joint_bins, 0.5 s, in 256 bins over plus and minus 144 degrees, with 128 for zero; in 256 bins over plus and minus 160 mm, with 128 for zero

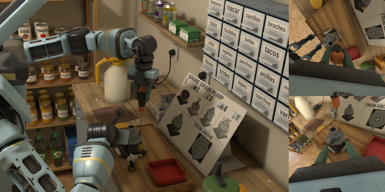R joints 40 43 -46 129 -138 55 16, 426 -76 156, 55 65 -53, 76 -65 0, 55. L joints 108 3 -89 59 -81 97 -76, 524 2 270, -1 1 -100, 73 -68 -1, 33. Torso joints 517. Base. Camera 79 -1225 877, 32 85 -42, 94 -33 3

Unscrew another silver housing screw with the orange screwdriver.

128 128 128 128 128 128 128 127 127 127 130 127 126 129 77 0 128 128 128 128
